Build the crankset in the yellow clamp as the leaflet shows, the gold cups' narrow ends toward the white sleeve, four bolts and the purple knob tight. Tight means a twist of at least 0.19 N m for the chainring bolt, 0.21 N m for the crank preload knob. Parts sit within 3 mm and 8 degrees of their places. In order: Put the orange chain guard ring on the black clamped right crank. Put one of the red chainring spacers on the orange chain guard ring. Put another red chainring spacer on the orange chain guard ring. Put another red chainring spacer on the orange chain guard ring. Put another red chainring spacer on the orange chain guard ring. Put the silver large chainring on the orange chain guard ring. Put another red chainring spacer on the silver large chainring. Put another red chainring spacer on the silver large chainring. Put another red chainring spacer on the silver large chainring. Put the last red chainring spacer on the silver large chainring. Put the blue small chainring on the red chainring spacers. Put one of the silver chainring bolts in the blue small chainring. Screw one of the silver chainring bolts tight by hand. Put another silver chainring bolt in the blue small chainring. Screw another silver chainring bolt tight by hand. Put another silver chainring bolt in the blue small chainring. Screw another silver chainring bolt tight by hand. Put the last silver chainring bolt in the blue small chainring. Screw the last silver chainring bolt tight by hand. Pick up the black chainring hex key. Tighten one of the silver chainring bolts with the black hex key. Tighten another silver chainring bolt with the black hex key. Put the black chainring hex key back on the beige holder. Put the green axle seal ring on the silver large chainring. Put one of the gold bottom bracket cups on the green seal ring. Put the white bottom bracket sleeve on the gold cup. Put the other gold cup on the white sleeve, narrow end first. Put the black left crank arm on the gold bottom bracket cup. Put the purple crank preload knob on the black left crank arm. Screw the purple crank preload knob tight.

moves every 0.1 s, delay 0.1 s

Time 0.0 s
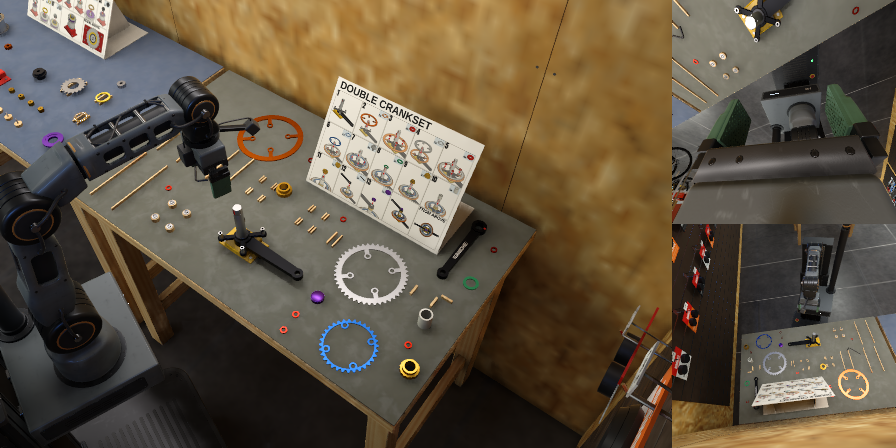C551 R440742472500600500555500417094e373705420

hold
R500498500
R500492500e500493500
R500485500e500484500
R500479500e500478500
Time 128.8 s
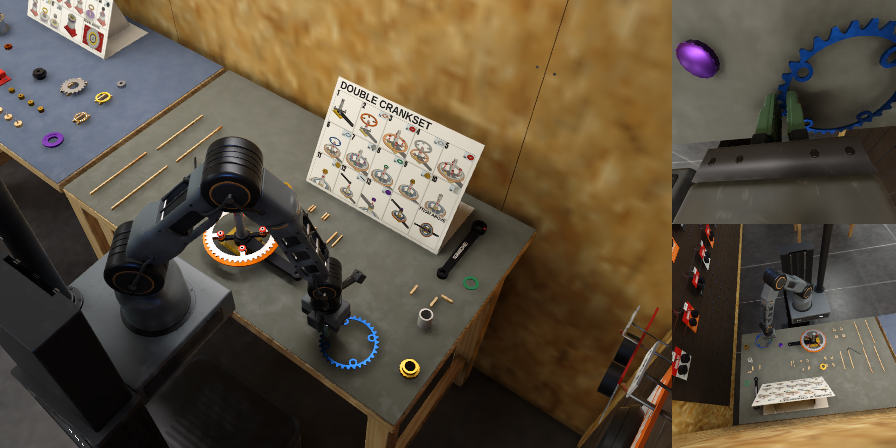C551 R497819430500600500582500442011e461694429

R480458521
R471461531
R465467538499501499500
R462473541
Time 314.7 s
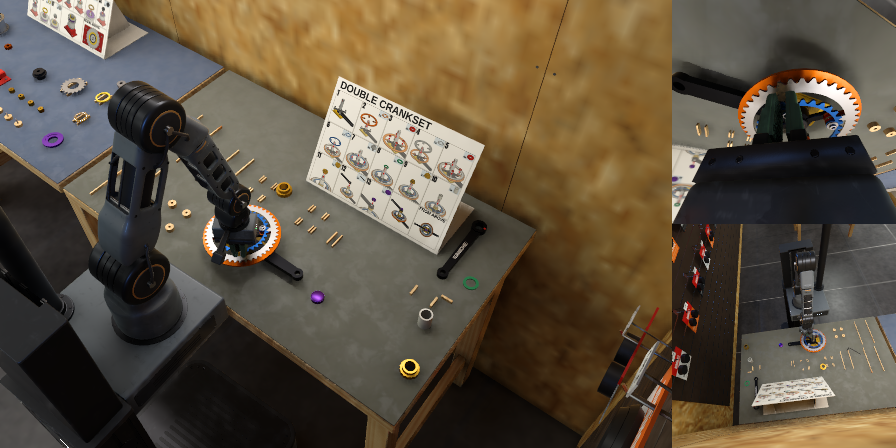C551 R445809475500600500403500524008e425681449

R498500502500525500500
hold
hold
hold
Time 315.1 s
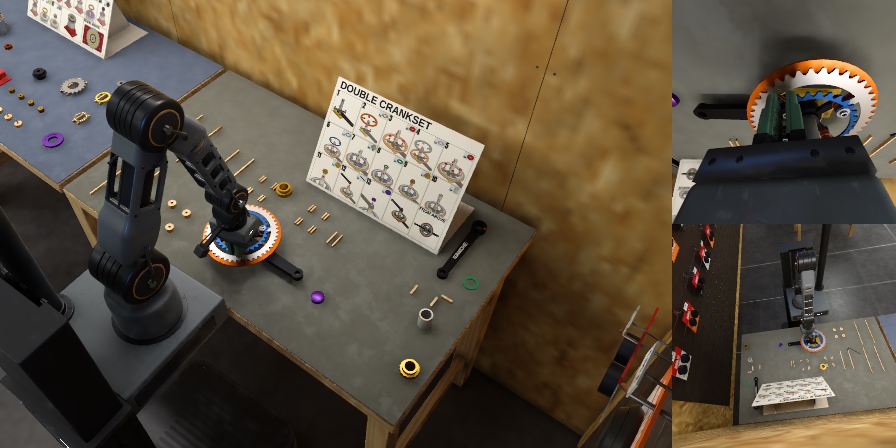C551 R444809475500600500410500545008e424681449

R501500500500500500510
R501500500500498500506
R503500500500487500500
R504500499500475500500
R505500499500464500500
R506500499500457500500
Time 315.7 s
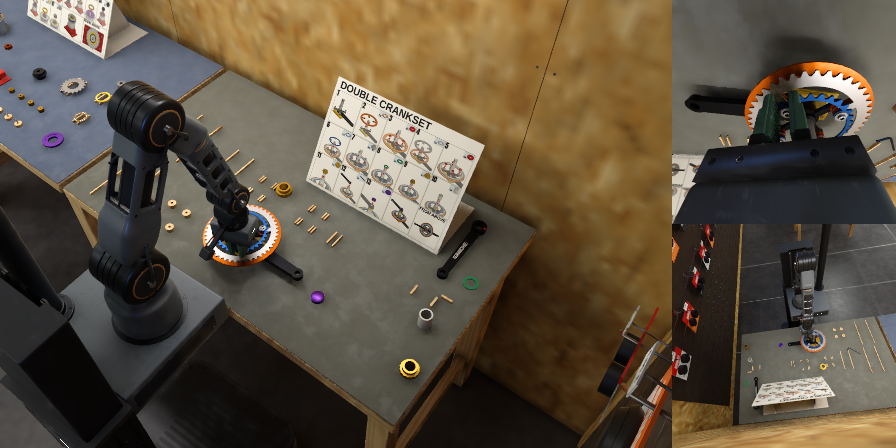C551 R446809475500600500402500522014e425681449

R506500500500453500500
R506500502500452500500
R505500503500451500500
R505500503500452500500
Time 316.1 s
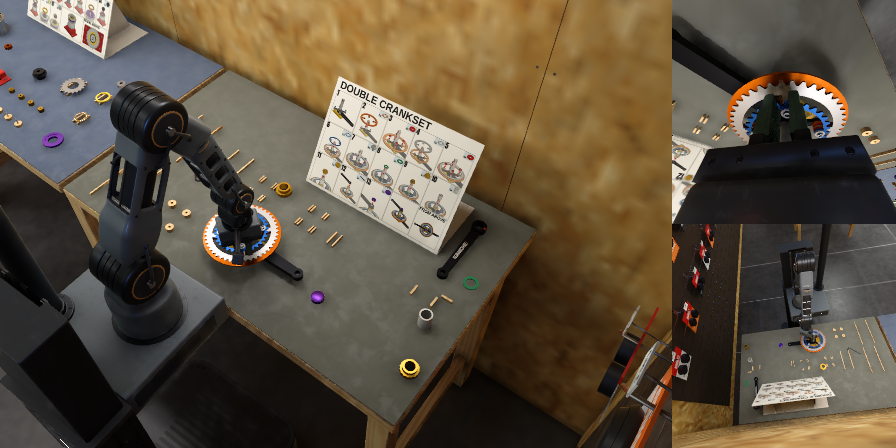C551 R448809476500600500410500455014e426681449

R504500503499455500500
R503500504499460500500
R502500503500475500500
hold
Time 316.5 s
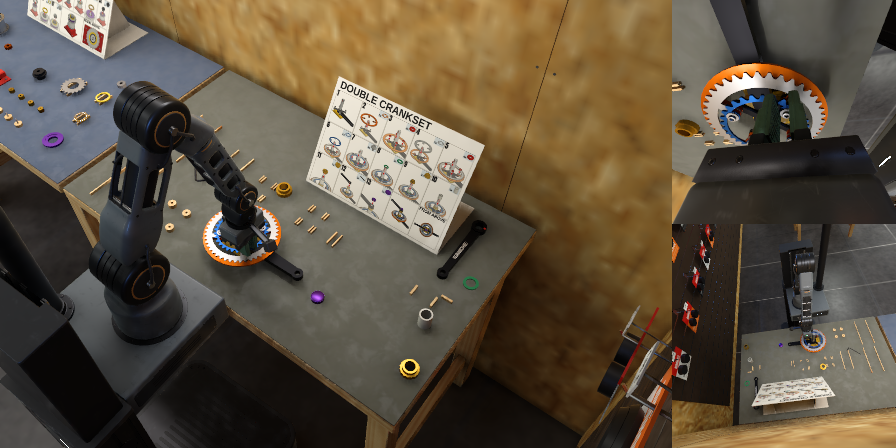C551 R450809477500600500453500412014e427682450

hold
R500499500500500500500
hold
hold
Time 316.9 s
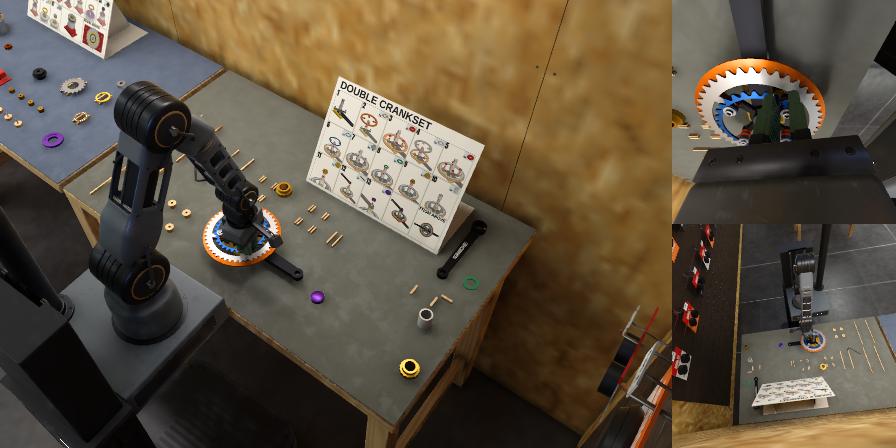C551 R450809477500600500456500410014e427681450

R500500500500501500486
R500501499500503500500
R499501498500512500500
R498500497500524500500
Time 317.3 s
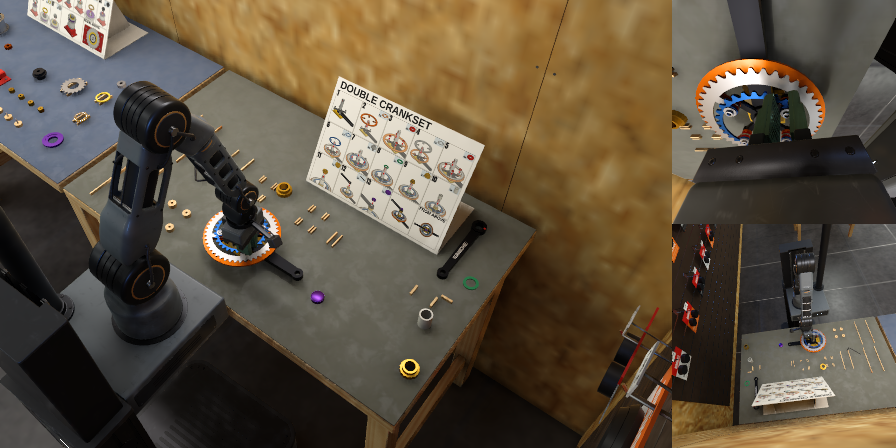C551 R450809477500600500452500412010e427681450

R497500497500536500500
R496500497500543500500
R495500497500547500500
R494500498500548500500
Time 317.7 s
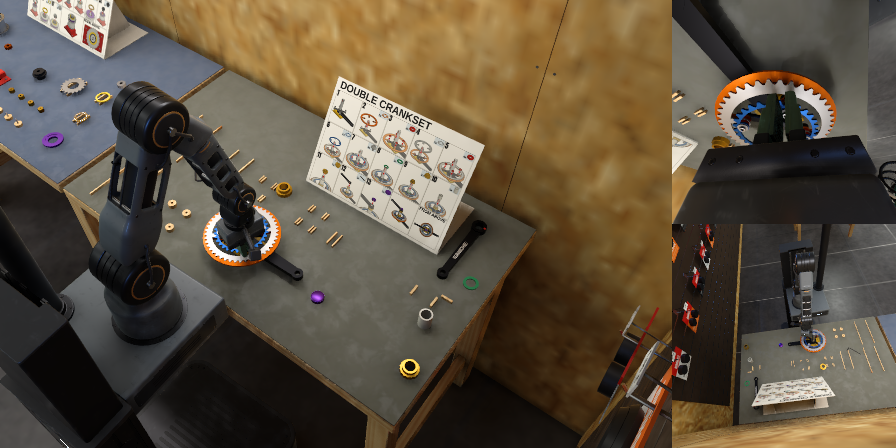C551 R448809475500600500410500457007e426681449

R494500499501548500500
R494500501501548500500
R495500502500546500500
R496500502500540500500
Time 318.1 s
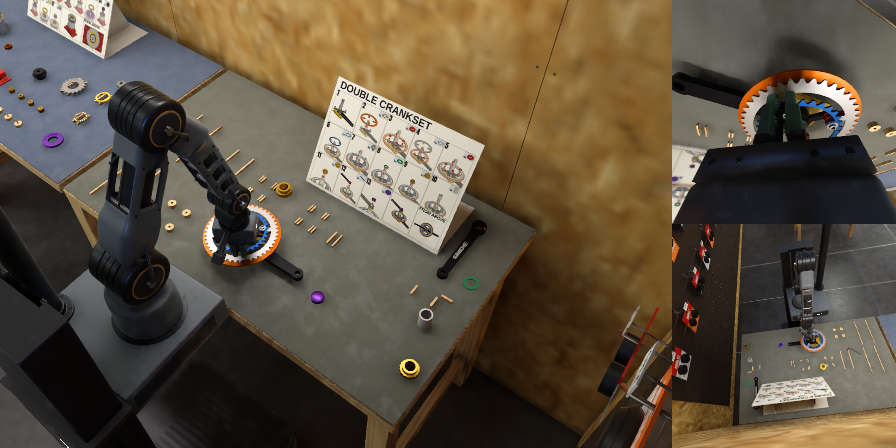C551 R445809475500600500401500516007e425681449

R498500502501525500500
hold
hold
R501500501500500500500
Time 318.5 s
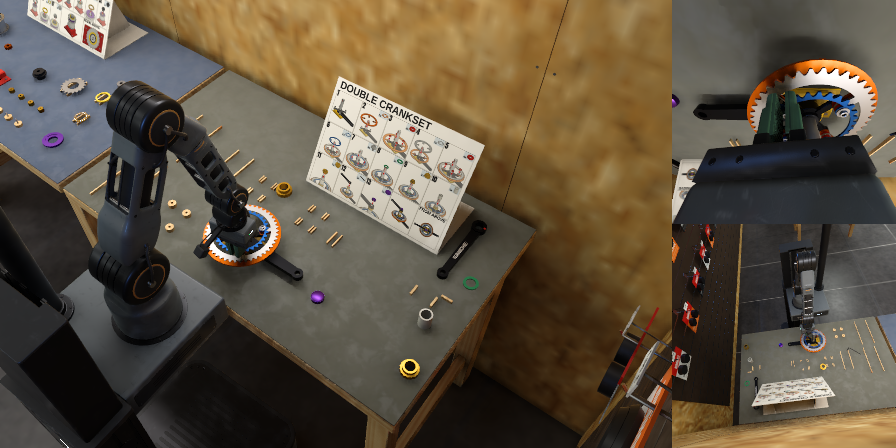C551 R444809475500600500411500545007e424680449

hold
R501500501500500500510
R501500501500499500506
R502500501500497500500
R503500500500487500500
R503500499500475500500
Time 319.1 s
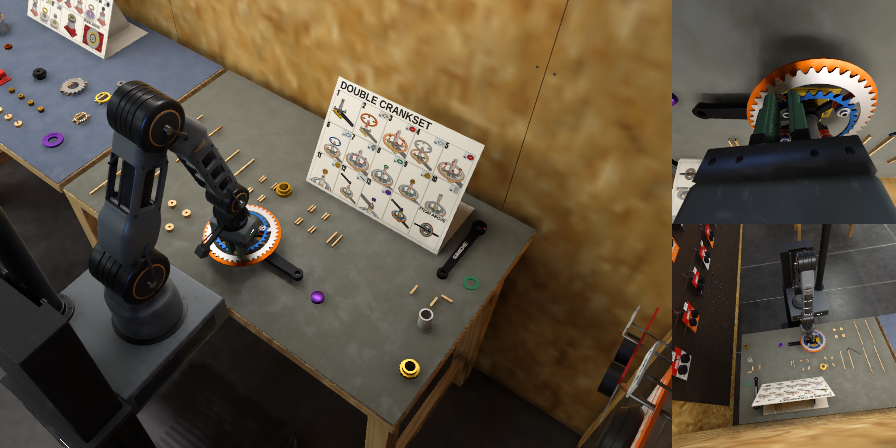C551 R445809475500600500409500542017e424681449

R504500499500464500500
R506500499500457500500
R507500500500453500500
R506500501500452500500
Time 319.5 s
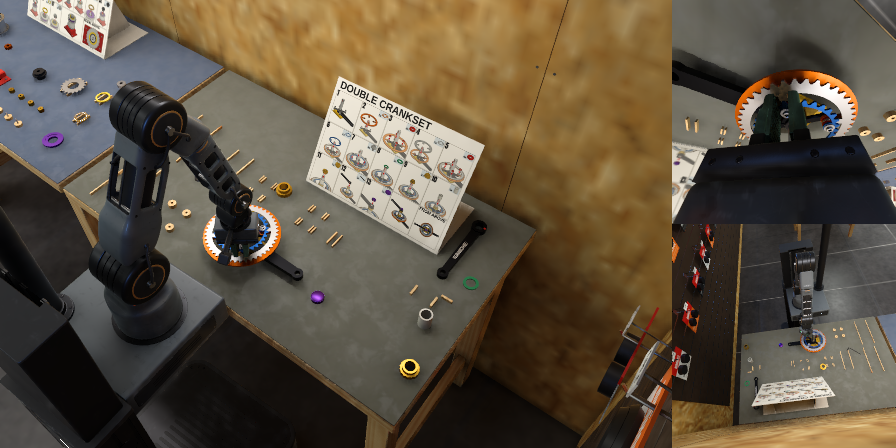C551 R447809475500600500401500489013e425681449

R505500502500452499500
R505500503500452499500
R504500504500454500500
R504500504499460500500
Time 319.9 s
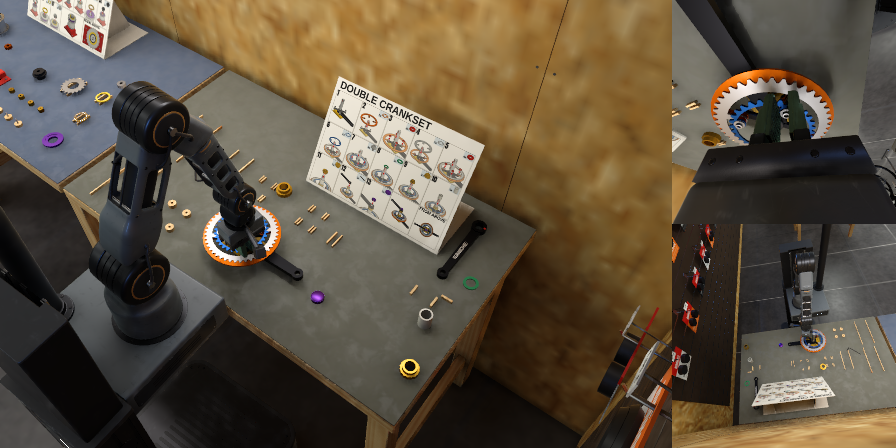C551 R449809476501600500431501428013e426681450

R502500503499475500500
hold
hold
hold
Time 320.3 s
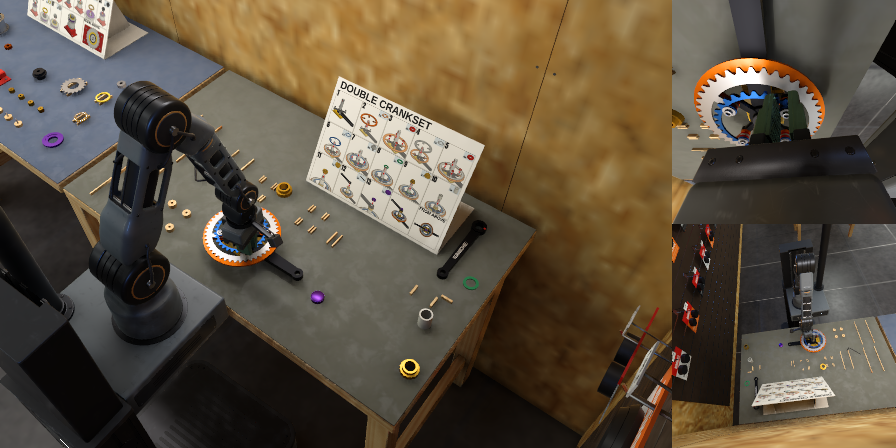C551 R450809477500600500456500410013e427682450

R500500500500501500486
R500499500500503500500
R499500498501512500500
R498500497501524500500
R497500496500536500500
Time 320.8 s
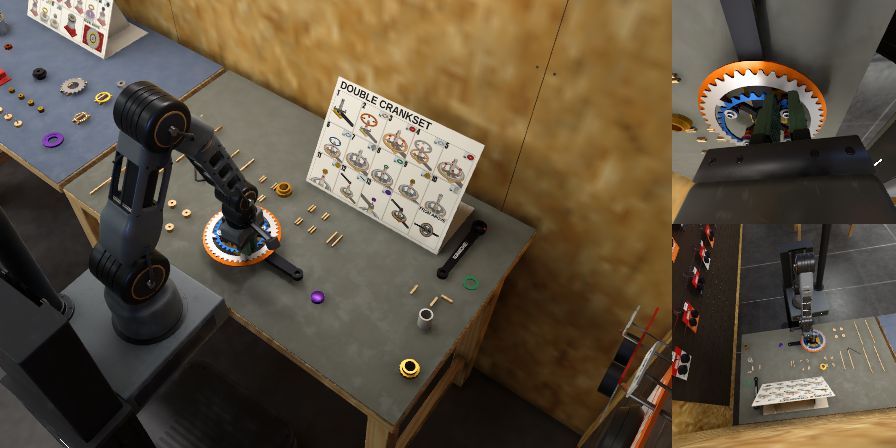C551 R449809476500600500440500420009e427681450

R496500496500543500500
R495500497500547500500
R495500498500548500500
R494500499500548500500
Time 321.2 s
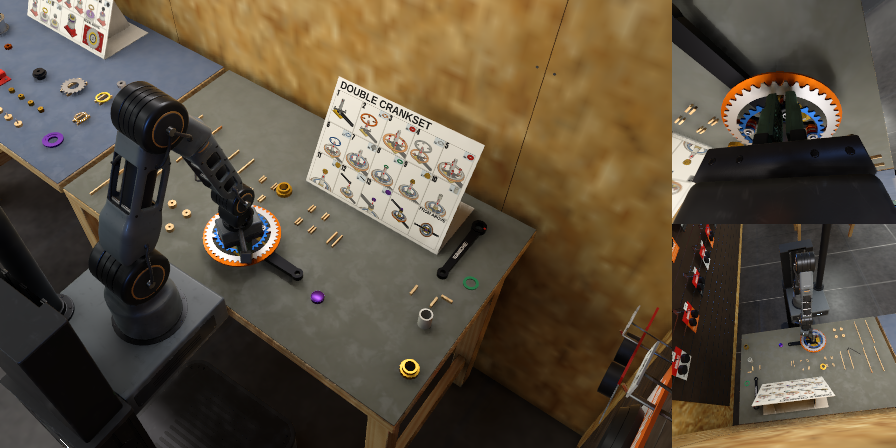C551 R447809475500600500404500473008e426681449

R494500500501548500500
R495500501501546500500
R496500502500540500500
R498500502500525500500
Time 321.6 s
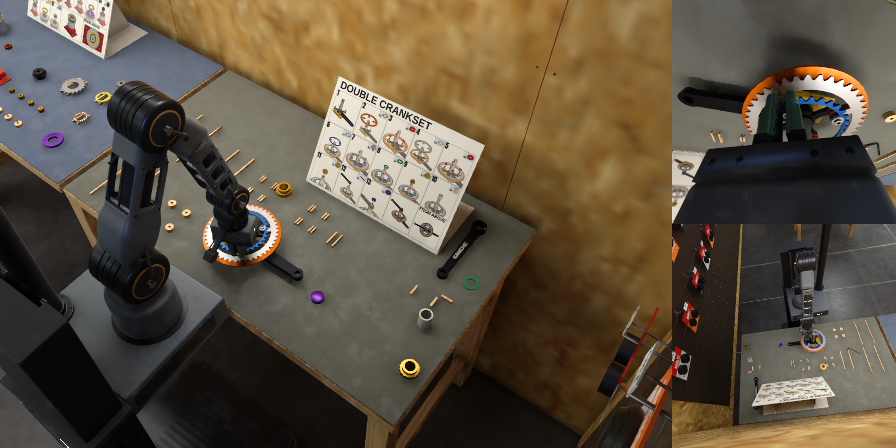C551 R445809475501600500405501531008e425681449

R500500501
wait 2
R501500500500500500510
R501500500500497500506
R503500500500487500500
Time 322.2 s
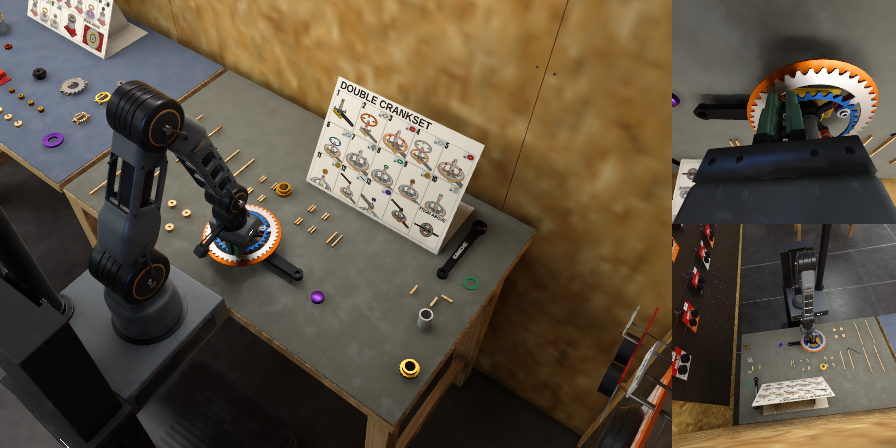C551 R444809475500600500411500545008e424681449

R504500499500475500500
R505500499500464500500
R506500499500457500500
R506500500500453500500
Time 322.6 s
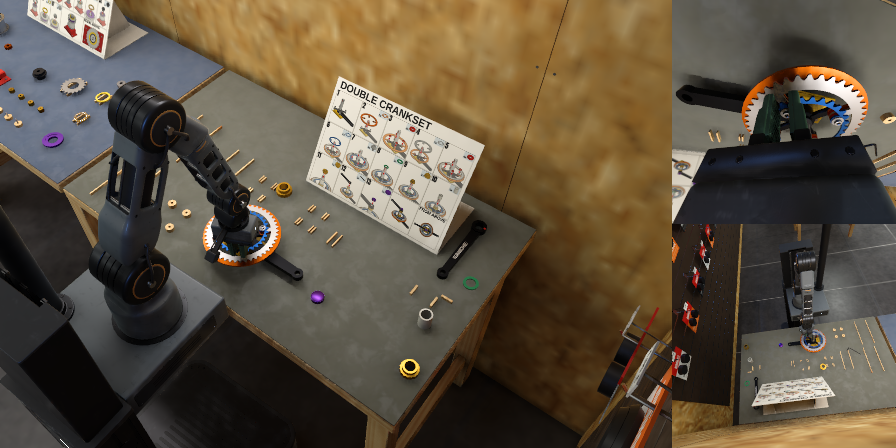C551 R446809475500600500401500514014e425681449

R506500502500452500500
R505500503500452500500
R505500503499452500500
R504500503499454500500
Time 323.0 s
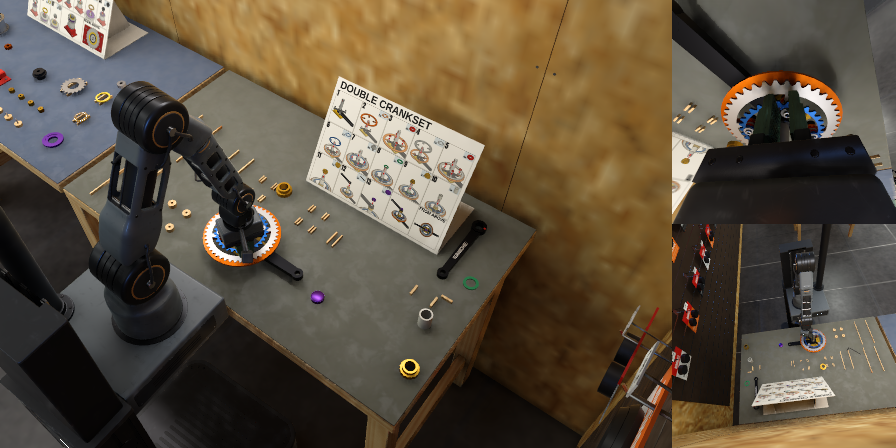C551 R448809476500600500415500448014e426681449

R503500504500460500500
R502500502500476500500
R501500501500491500500
hold
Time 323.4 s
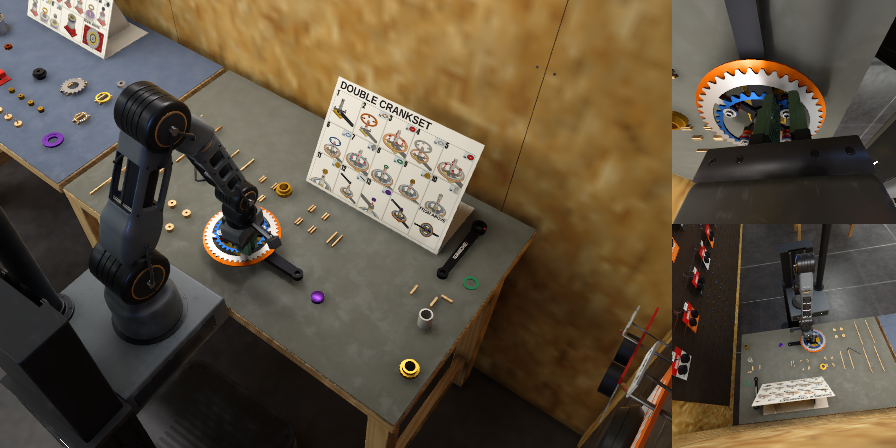C551 R450809477500600500454500411014e427682450

hold
R500500500500501500486
R500500499500503500500
R499500498500512500500
R498499498500524500500
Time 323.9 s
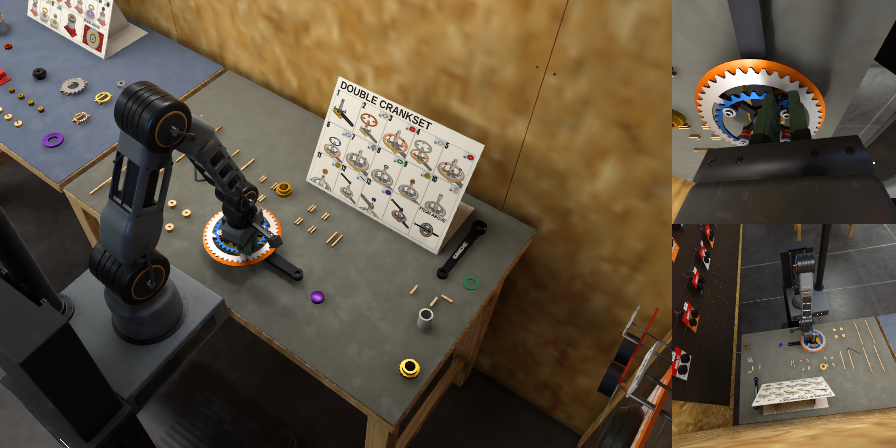C551 R450809477500600500454500411013e427682450

R497499497500536500500
R496500497500543500500
R495500497500547500500
R494500498501548500500
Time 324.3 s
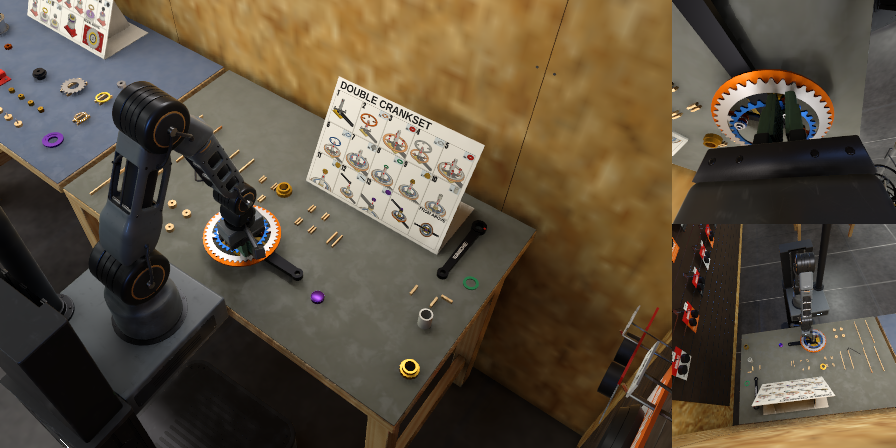C551 R448809476500600500419500442008e426681450

R494500499501548500500
R494500500500548500500
R495500501500546500500
R496500502501540500500
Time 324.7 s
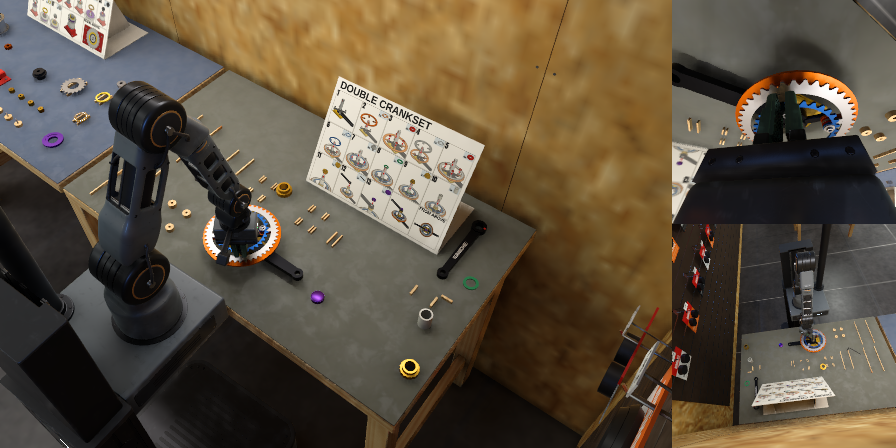C551 R445809475500600500401501516008e425681449

R498500502501525500500
hold
hold
R501500501500500500500
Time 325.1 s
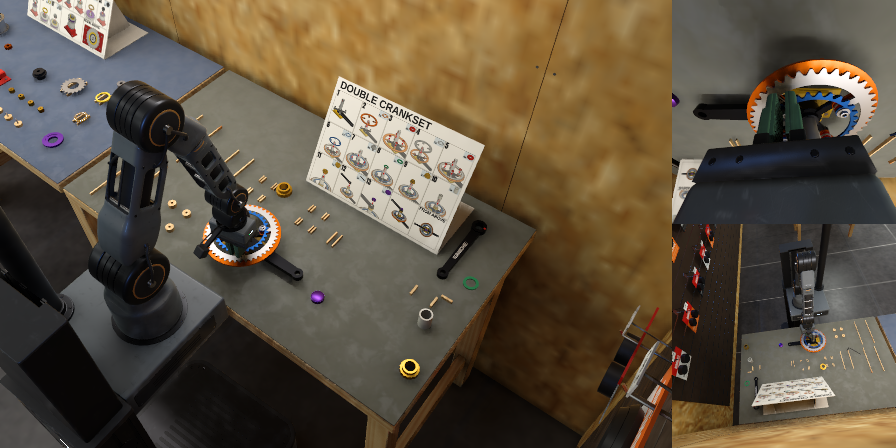C551 R444809475500600500411500545008e424681449

hold
hold
R501500500500499500510
R502500500500497500506
R503500500500487500500
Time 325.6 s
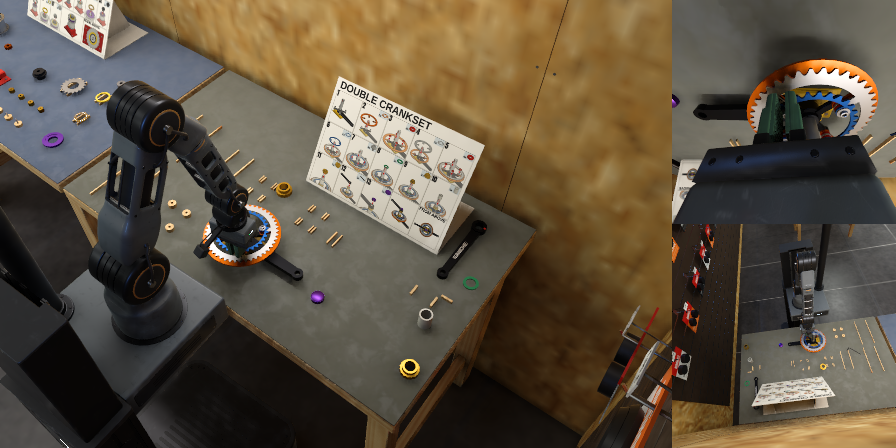C551 R444809475500600500410500544008e424681449

R504500500500476500500
R506500500500464500500
R506500499500456500500
R506500500500452500500
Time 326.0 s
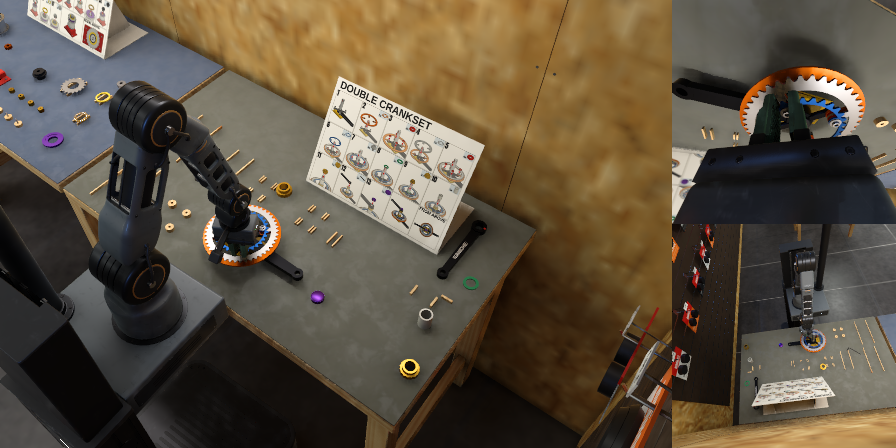C551 R446809475500600500400500498014e425681449

R506500501500452500500
R506500502500452500500
R505500503500452499500
R504500504500454499500
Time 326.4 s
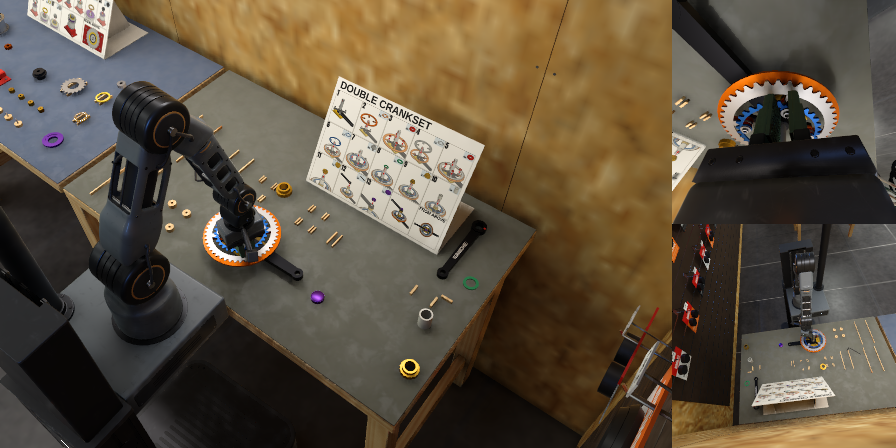C551 R449809476500600500425500434014e427681450

R503500504499460500500
R502500502499476500500
R501500501500491500500
hold
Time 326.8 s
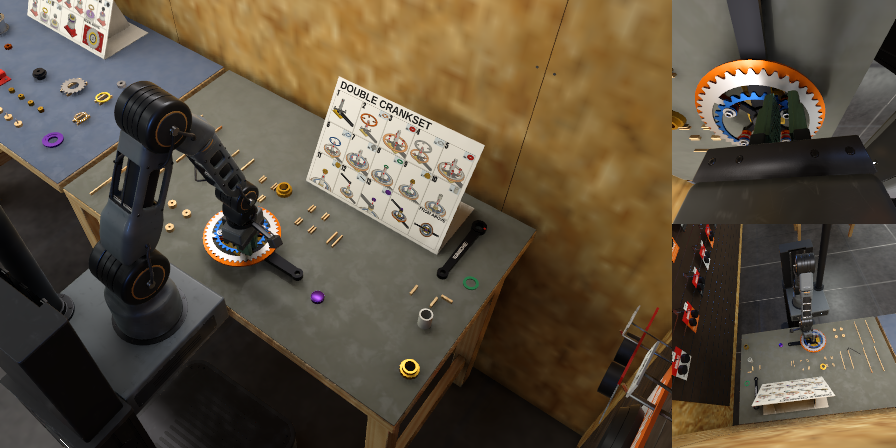C551 R450809477500600500455500411014e427682450

hold
R500500500500501500486
R499499499500503500500
R499499498500512500500
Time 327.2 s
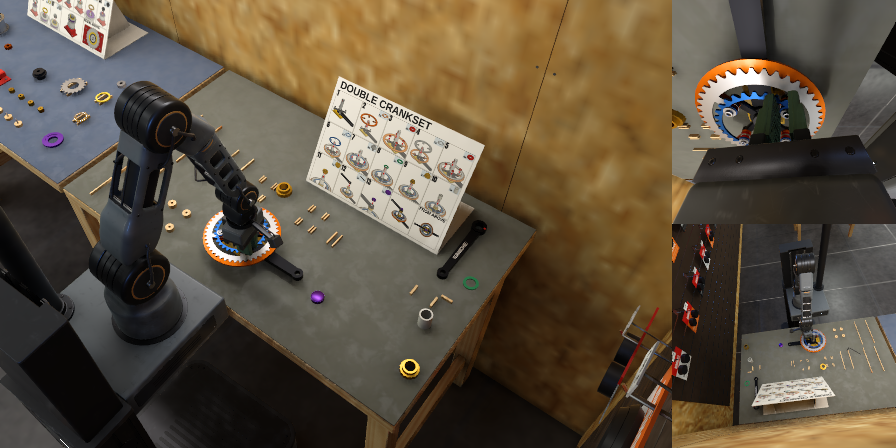C551 R450809477500600500455500411014e427682450

R498500497500524500500
R497501497500536500500
R496501496500543500500
R495501497500547500500
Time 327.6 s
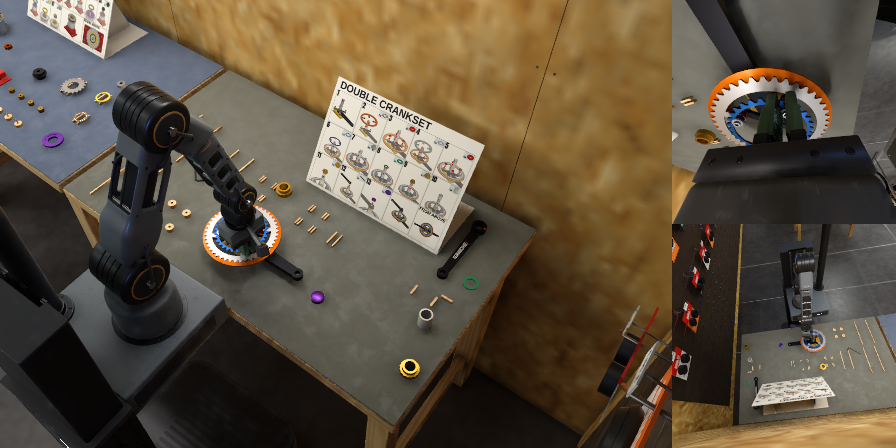C551 R448809476500600500419500442008e426681449

R494501498500548500500
R494501499501549500500
R494501500501548500500
R495501501500545500500
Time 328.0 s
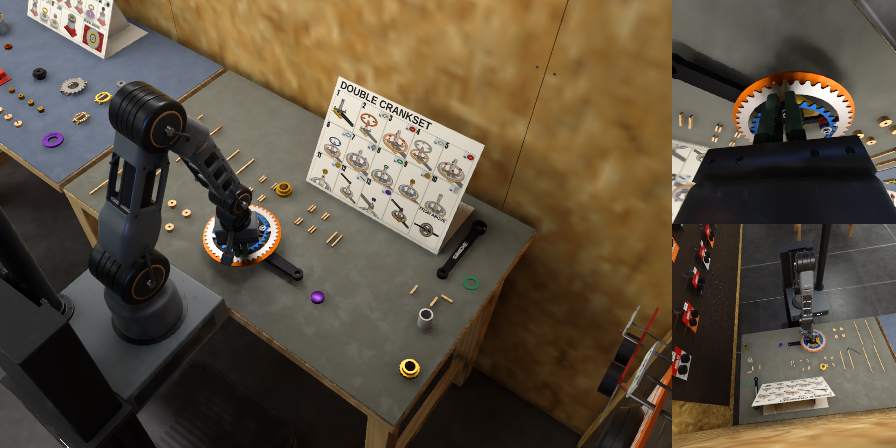C551 R446809475500600500400500508007e425681449

R496501502500540500500
R498501502500525500500
hold
hold
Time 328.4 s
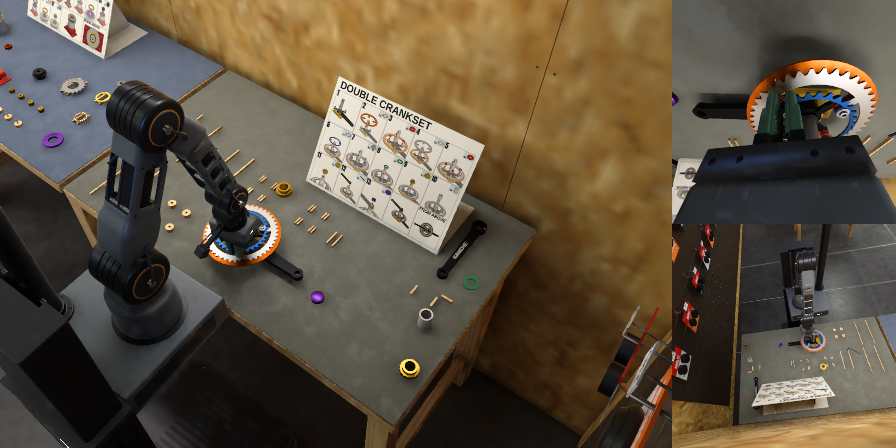C551 R444809475500600500410500545007e424680449

R501501501500500500500
R500500500
hold
hold
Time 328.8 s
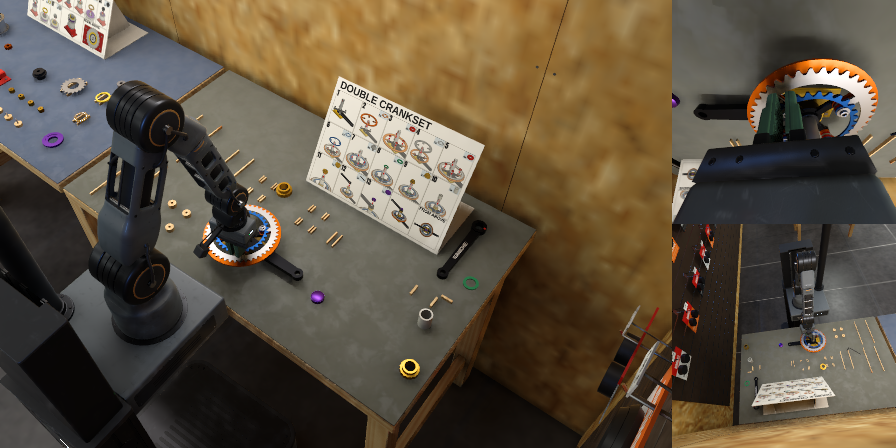C551 R444809475500600500411500545007e424680449

hold
R501500500500499500510
R502500500500497500506
R503501500500488500500
R504501499500476500500
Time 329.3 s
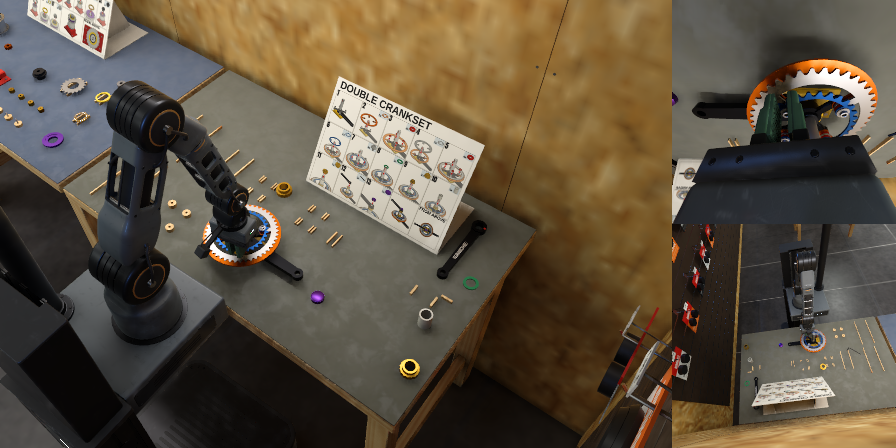C551 R445809475500600500409500542016e424680449

R504500499500464500500
R505499500500457500500
R507500501500453500500
R507500501500452500500
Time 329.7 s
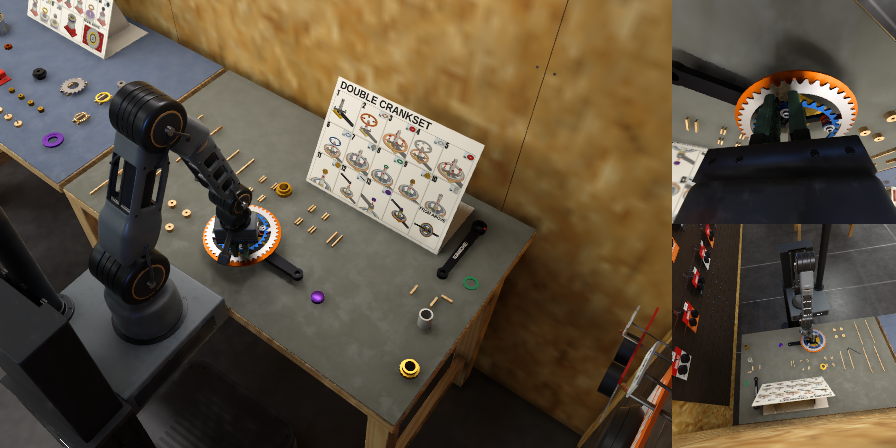C551 R447809475500600500401500489013e425681449

R505500502500452500500
R505500503500452500500
R504500504500454500500
R503500504500460499500
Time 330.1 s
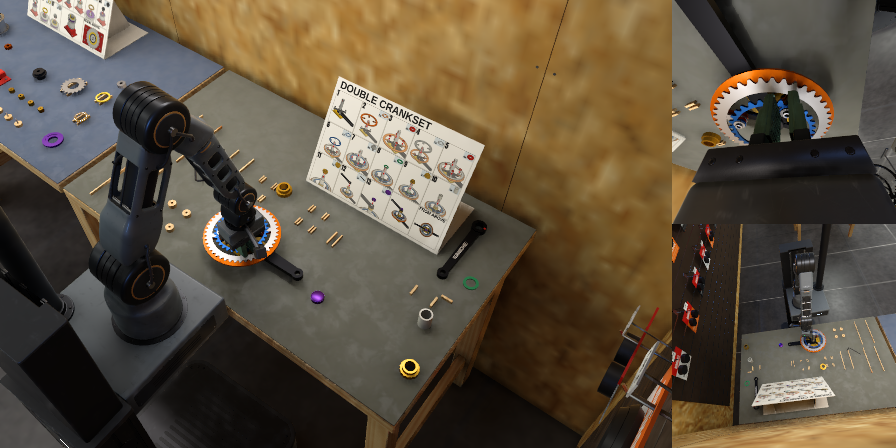C551 R449809476500600500431500428013e427681450

R502500502500475499500
hold
R500500500
hold
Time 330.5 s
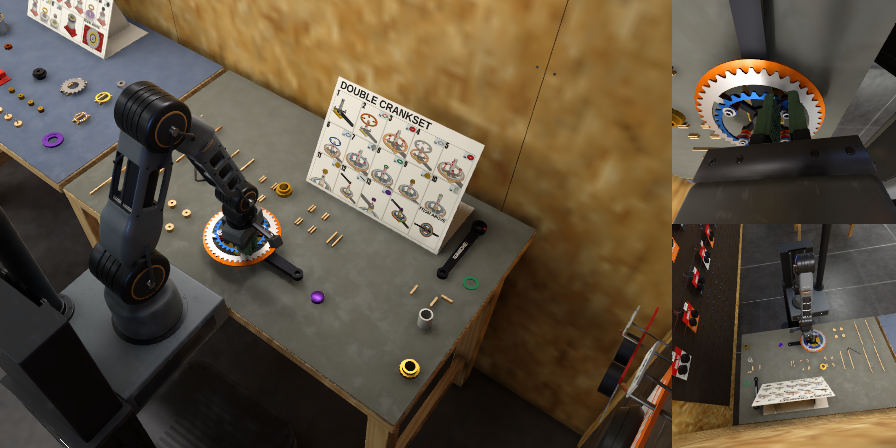C551 R450809477501600500456501410013e427682450

R500500500500500500486
hold
R500500500500503500500
R499500499500513500500
R498500498500524500500
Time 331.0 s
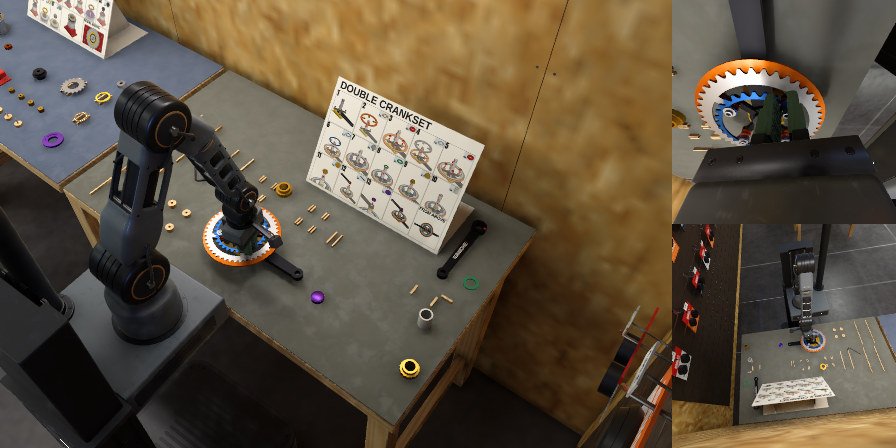C551 R450809477500600500454500411010e427682450

R497500497500536500500
R496500497500543501500
R495500497500547501500
R494500498500548500500
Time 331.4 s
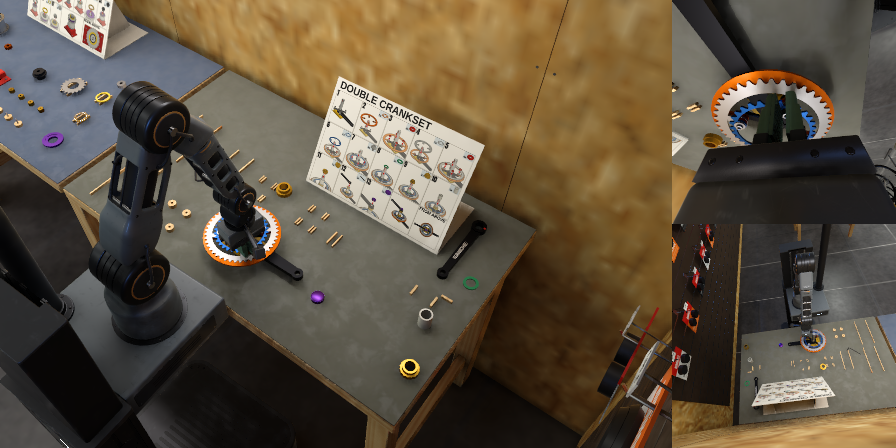C551 R448809475500600500414500449008e426681450

R494500500500549500500
R494500501501548500500
R495500502501546500500
R496500502501540500500
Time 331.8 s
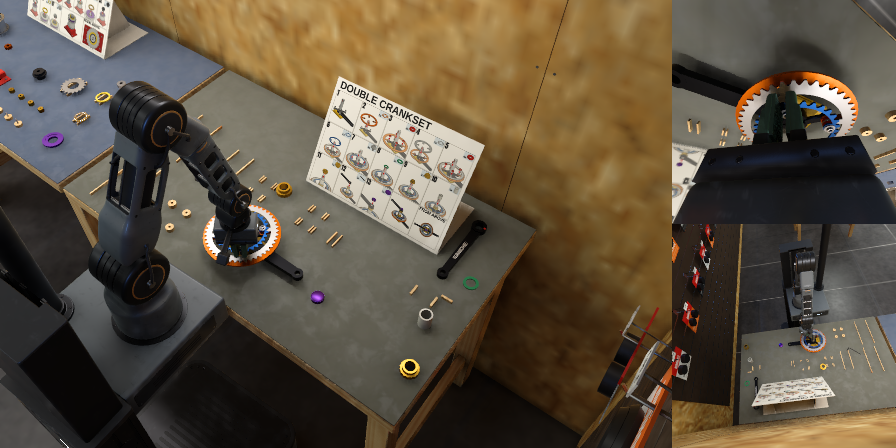C551 R446809475500600500400500508008e425681449

R498500502500525500500
hold
hold
hold
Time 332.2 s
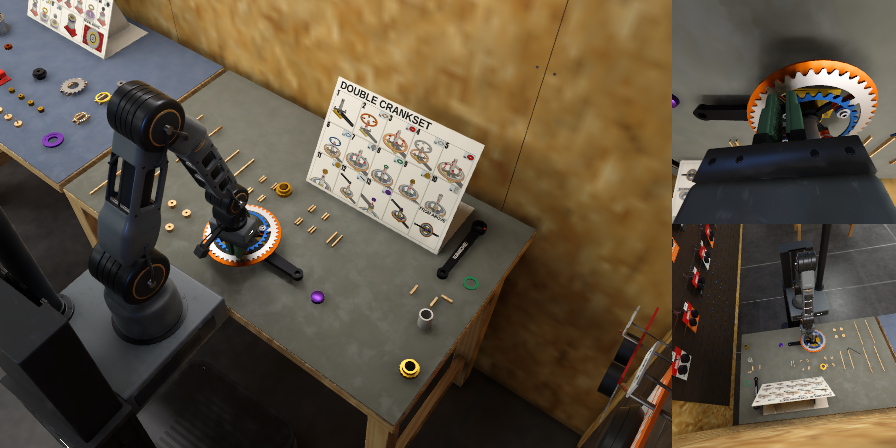C551 R444809475500600499411500545008e424681450

R500500500500500500500
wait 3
R501500500500499500510
R502500501500497500505
R503500500501487500500
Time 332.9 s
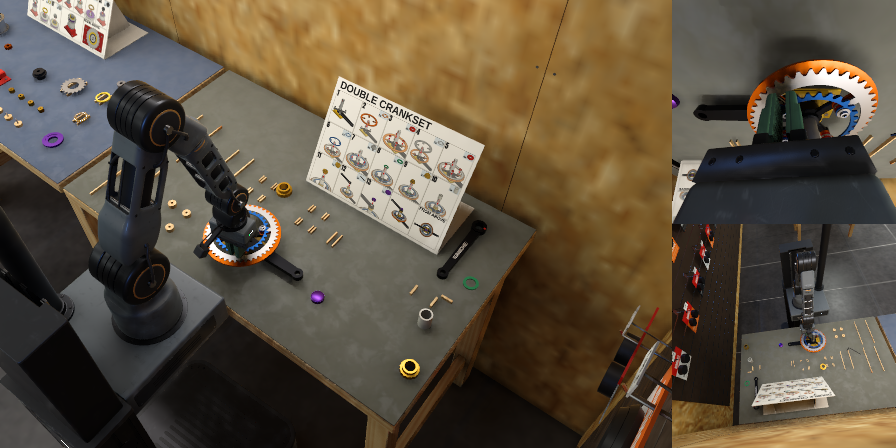C551 R444809475500600499410500544008e425681450

R504500500501476500500
R505500499500465500500
R506500499499457499500
R506500500500453499500
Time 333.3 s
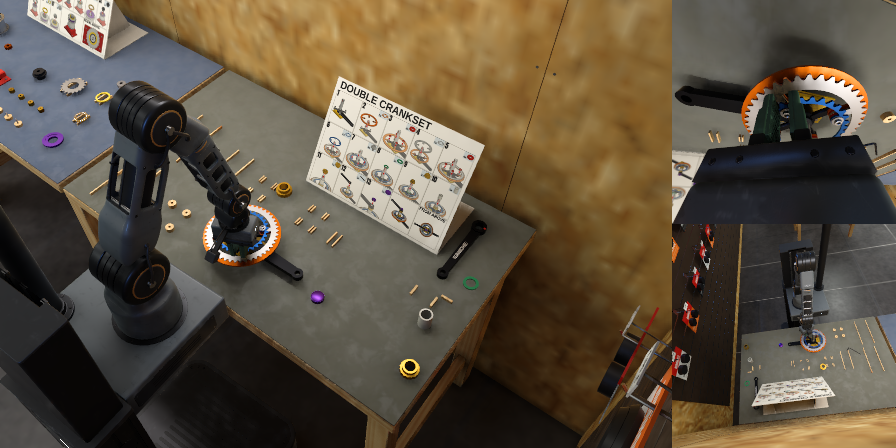C551 R446809475500600500401500515013e425681449

R506500502500451500500
R506500503500451500500
R505500503499452500500
R504500504499455500500
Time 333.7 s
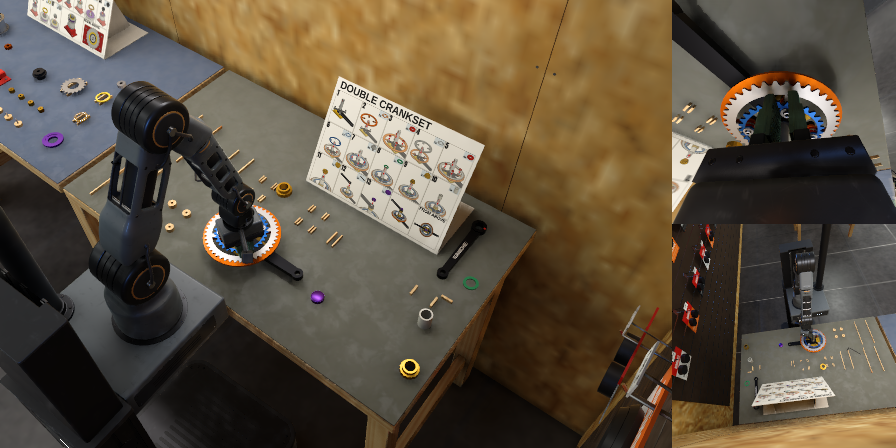C551 R448809476500600500415500447013e426681450

R503500504500460500500
R502500502500475500500
hold
hold
